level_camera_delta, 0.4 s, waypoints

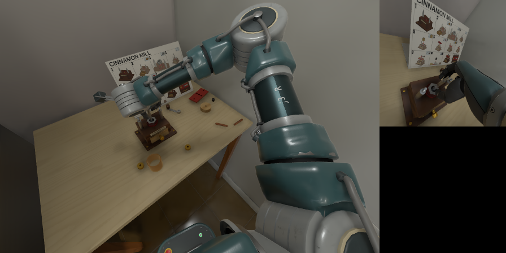R -173 411 418, -8 98 16, 12 -15 98, 30, tips 15 24 124, 24 69 125, 6 69 125, -10 40 66, -21 39 60. Base. Camera 554, 0 77 64, 100 0 0

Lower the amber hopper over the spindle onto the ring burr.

R499485500501500500524t500486500i500514500m500514500r500500499l500501499 B500499500
